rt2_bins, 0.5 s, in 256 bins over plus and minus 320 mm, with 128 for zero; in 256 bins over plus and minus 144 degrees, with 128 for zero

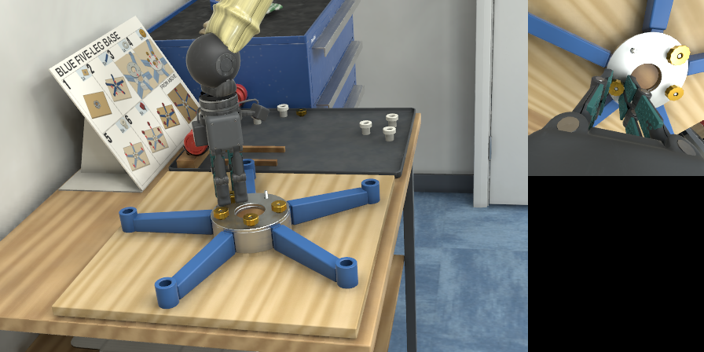R 779 -104 88, 0 1 -100, -33 94 1, 22. Base. Camera 481 1058 657, 18 -89 -42, -98 -15 -10

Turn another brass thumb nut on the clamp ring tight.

0 128 128 128 128 128 78 255 128 128 128
